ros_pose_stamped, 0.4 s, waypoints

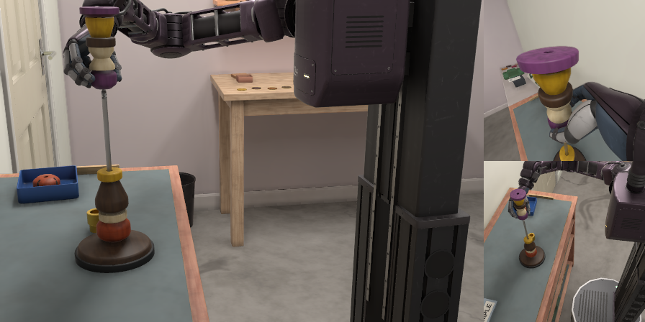R 474 29 1191, -34 63 -70, 88 48 1, 37, tips 12 12 104, 19 61 105, 6 62 105, -8 36 47, -18 35 43. Base. Camera 477 1033 1359, -22 -93 -30, -97 23 0
pose: {position: {x: 0.4743, y: 0.0290, z: 1.1910}, orientation: {x: -0.470, y: -0.795, z: -0.199, w: 0.329}}
gripper: {position: 0.0371}
thumb: {thumb_x: 0.0122, thumb_y: 0.0118, thumb_z: 0.1044}
index: {index_x: 0.0193, index_y: 0.0611, index_z: 0.1052}
middle: {middle_x: 0.0057, middle_y: 0.0619, middle_z: 0.1050}
ring: {ring_x: -0.0084, ring_y: 0.0359, ring_z: 0.0470}
little: {little_x: -0.0182, little_y: 0.0352, little_z: 0.0428}
base: {forward: 0.0000, left: 0.0000, turn_left: 0.000}

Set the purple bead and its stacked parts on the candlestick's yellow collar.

pose: {position: {x: 0.4744, y: 0.0284, z: 1.1822}, orientation: {x: -0.471, y: -0.794, z: -0.199, w: 0.330}}
gripper: {position: 0.0230}
thumb: {thumb_x: 0.0134, thumb_y: 0.0297, thumb_z: 0.1015}
index: {index_x: 0.0183, index_y: 0.0520, index_z: 0.1032}
middle: {middle_x: 0.0057, middle_y: 0.0536, middle_z: 0.1027}
ring: {ring_x: -0.0085, ring_y: 0.0362, ring_z: 0.0469}
little: {little_x: -0.0175, little_y: 0.0343, little_z: 0.0429}
base: {forward: 0.0005, left: 0.0000, turn_left: 0.000}
